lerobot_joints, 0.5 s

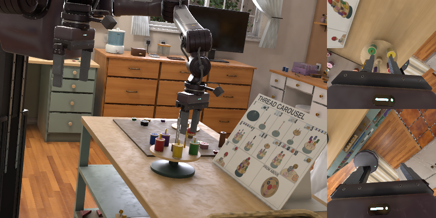R joints 6 126 -1 128 -69 31 132, 366 -354 340, 0 0 -100, 0 -100 0, 110. L joints 97 17 -113 79 -71 10 -51, 550 95 157, -1 0 -100, -39 -92 0, 41. Torso joints 822. Base. Camera 914 -1335 542, -30 93 -22, 94 33 13
{"right_j1.pos": 6.1, "right_j2.pos": 126.3, "right_j3.pos": -1.0, "right_j4.pos": 127.9, "right_j5.pos": -69.1, "right_j6.pos": 31.5, "right_j7.pos": 131.7, "right_grip.pos": 100, "left_j1.pos": 97.4, "left_j2.pos": 17.0, "left_j3.pos": -113.1, "left_j4.pos": 78.6, "left_j5.pos": -71.1, "left_j6.pos": 10.4, "left_j7.pos": -51.1, "left_grip.pos": 37, "t1.pos": 821.7, "forward.pos": 0.0, "left.pos": 0.0, "turn_left.pos": 0.0}

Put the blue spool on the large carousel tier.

{"right_j1.pos": 6.4, "right_j2.pos": 126.1, "right_j3.pos": -1.3, "right_j4.pos": 128.0, "right_j5.pos": -69.2, "right_j6.pos": 31.4, "right_j7.pos": 131.6, "right_grip.pos": 100, "left_j1.pos": 102.5, "left_j2.pos": 31.4, "left_j3.pos": -119.4, "left_j4.pos": 88.7, "left_j5.pos": -67.8, "left_j6.pos": 10.4, "left_j7.pos": -69.1, "left_grip.pos": 44, "t1.pos": 822.1, "forward.pos": 0.0, "left.pos": 0.0, "turn_left.pos": 0.0}
